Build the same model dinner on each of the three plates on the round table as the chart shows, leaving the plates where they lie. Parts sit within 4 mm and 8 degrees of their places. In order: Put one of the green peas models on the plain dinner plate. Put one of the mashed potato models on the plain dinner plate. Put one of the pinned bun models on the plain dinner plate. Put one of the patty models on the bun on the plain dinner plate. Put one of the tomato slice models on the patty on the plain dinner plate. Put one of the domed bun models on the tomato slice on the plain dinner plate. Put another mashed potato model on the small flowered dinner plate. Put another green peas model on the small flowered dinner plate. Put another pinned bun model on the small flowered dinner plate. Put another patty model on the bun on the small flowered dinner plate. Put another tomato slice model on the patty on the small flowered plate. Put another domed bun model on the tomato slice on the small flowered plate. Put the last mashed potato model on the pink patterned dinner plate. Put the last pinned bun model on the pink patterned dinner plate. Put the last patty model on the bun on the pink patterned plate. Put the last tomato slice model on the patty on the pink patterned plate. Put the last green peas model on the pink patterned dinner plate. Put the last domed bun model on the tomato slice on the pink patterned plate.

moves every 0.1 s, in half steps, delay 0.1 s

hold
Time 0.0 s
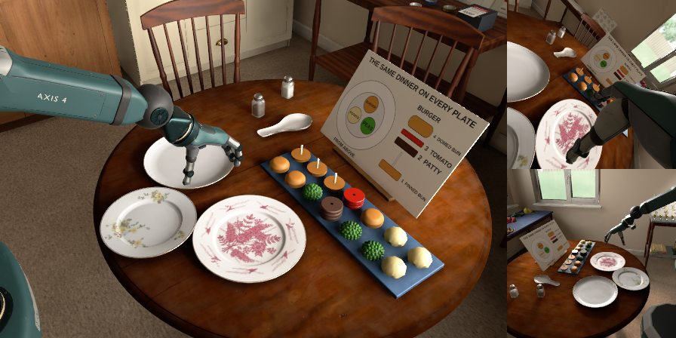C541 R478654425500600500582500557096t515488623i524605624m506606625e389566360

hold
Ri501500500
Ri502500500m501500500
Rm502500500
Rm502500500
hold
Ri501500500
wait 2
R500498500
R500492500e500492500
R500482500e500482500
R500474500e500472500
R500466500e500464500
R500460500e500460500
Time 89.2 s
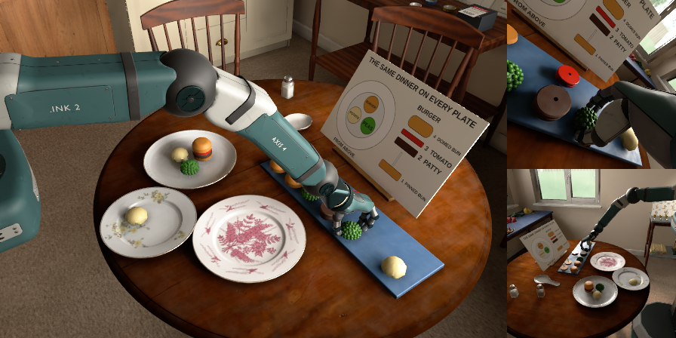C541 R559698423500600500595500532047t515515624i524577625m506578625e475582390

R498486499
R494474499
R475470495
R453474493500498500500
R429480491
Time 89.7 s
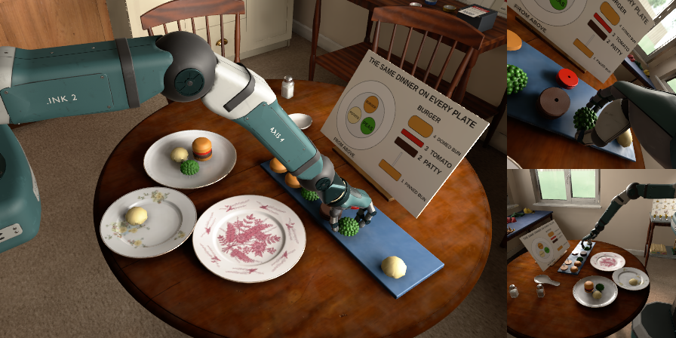C541 R555693422500600500595500532047t515515624i524577625m506578625e475575391

R411486489500496500500
R398490491499496502500
R395492494499494502500
R392494499499492502500
R390496502499492502500
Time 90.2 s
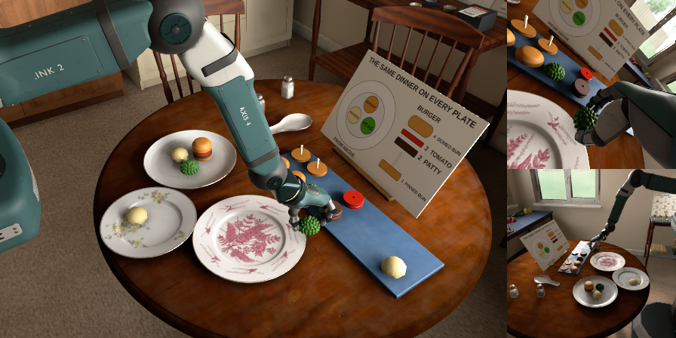C541 R530690420501600500593499536047t515515624i524577625m506578625e471558393

R390496505499492502500
R389498507499490502500
R389498507500488500500
R390498505500488500500
R390500505499488502500
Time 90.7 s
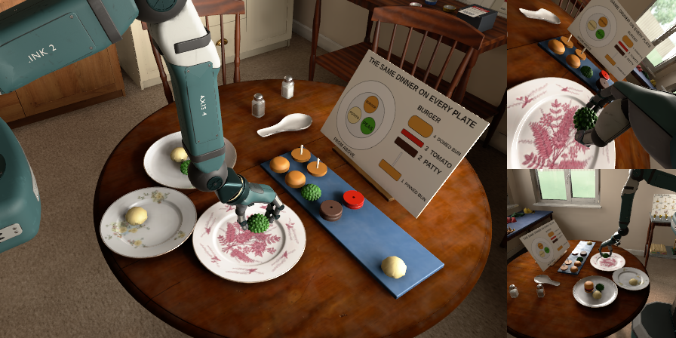C541 R500689420501600500589499545047t515515624i524577625m506578625e466549398

R391502503499486502500
R390502502499486502500
R389500504501484503500
R389502504500482500500
R391502503500480500500
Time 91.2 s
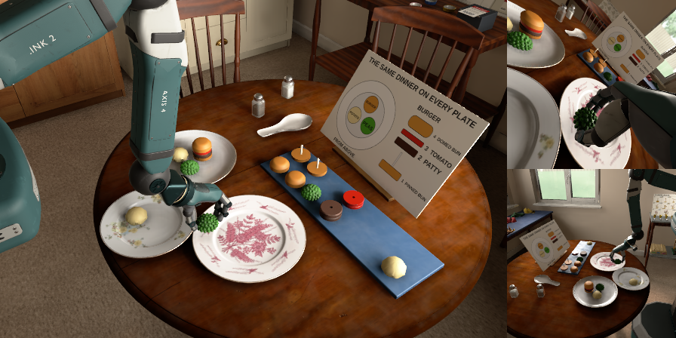C541 R470689420500600500582500557047t515515624i524577625m506578625e461548408

R391502503500478500500
R394502502499478502500
R406502502499478502500
R422500503502480501500
R442500500502484501500
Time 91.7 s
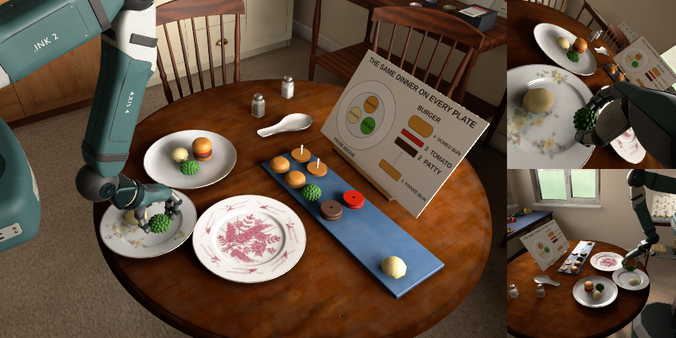C541 R443689420500600500569500573047t515515624i524577625m506578625e452555421

R461500500499490502500
R480500502499494502500
hold
hold
hold
R499512502
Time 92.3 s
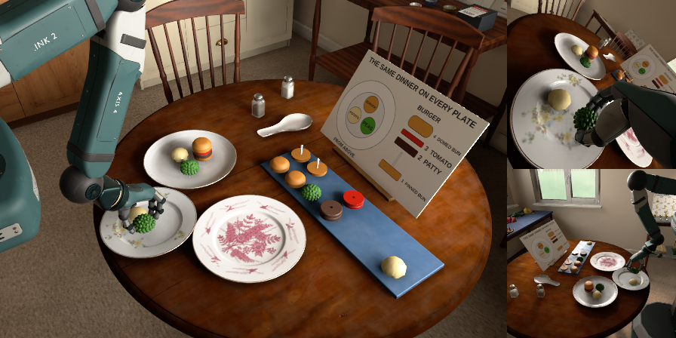C541 R436689420500600500564500577047t515515624i524577625m506578625e447558427

R499526502
R500536500
R502538501
R500532500
R498522499t501511498i499494499m500494499
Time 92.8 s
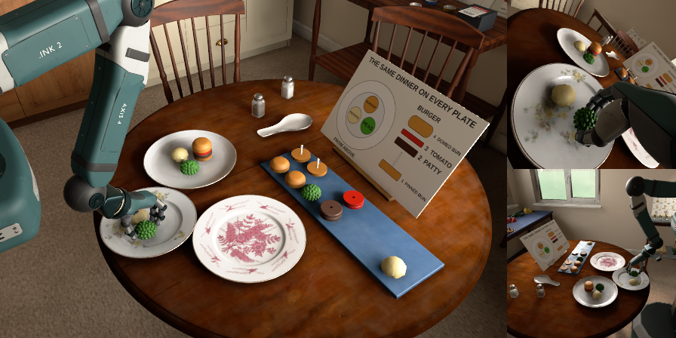C541 R436696421500600500564500577047t515515624i524577625m506578625e447565428

R500510500t500504500i500498500m500498500
Rt500499500i500501500m500501500
R500498500t500497500i500503500m500503500
Rt500497500i500504500m500504500
hold
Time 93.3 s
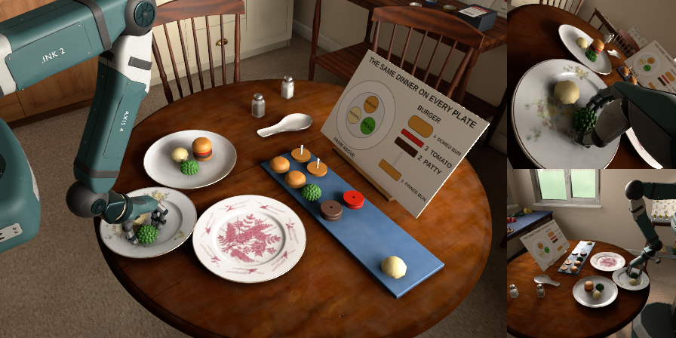C541 R436699421500600500564500577051t515513624i524579625m506579625e448568429

Ri500502500
R500496500
R500484500i500501500
R502472501
R507464504
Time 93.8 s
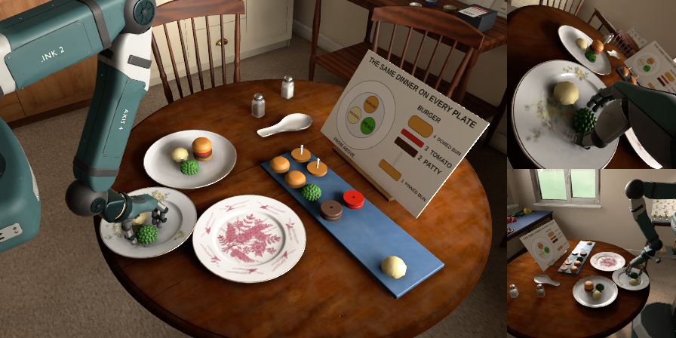C541 R436697421500600500564500577056t515511624i524582625m506582625e448567429

R516462512500502500500t500497500i500504500m500504500
R534468525500504500500
R554476539502506501500
R572484552502508501500i500501500
R581488559502510501500
